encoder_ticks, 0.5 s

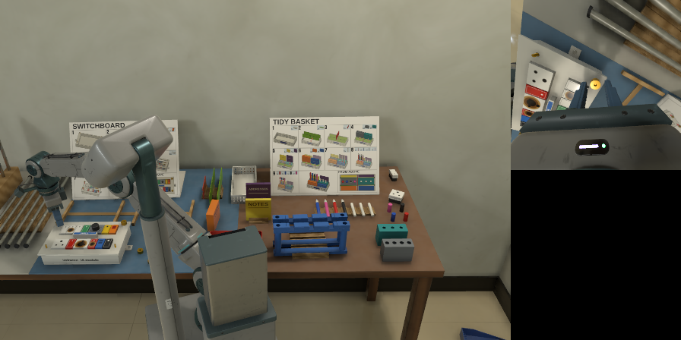R joints -40 47 10 57 -7 77 -56, 528 455 76, 0 0 -100, 97 25 0, 32. Torso joints 320. Base. Camera -884 160 1064, 81 -24 -54, -30 -95 -2
1597,2583,2160,2692,1963,2921,1409,32,320,0,0,2048

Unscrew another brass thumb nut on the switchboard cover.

1522,2583,2004,2686,2078,2924,2160,32,319,0,0,2048
